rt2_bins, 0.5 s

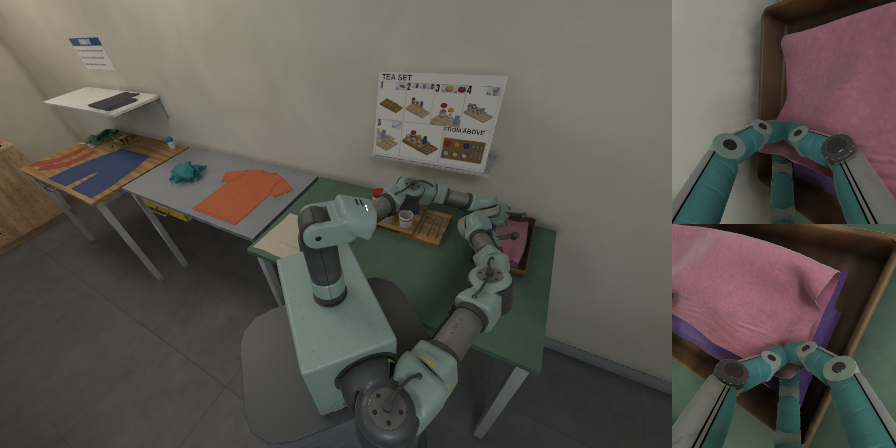R 645 205 38, 54 10 -83, -71 -47 -52, 0, tips 0 -4 148, 8 2 148, -4 8 148. L 800 339 41, 69 25 -68, -17 -86 -48, 0, tips 0 5 148, 6 -3 148, -7 -7 149. Base. Camera -11 -360 892, 15 74 -66, 95 -30 -13

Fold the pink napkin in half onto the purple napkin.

0 128 128 128 128 128 128 227 128 108 132 145 138 135 111 137 135 128 129 128 128 128 128 228 128 147 133 146 118 135 111 118 135 128 128 128
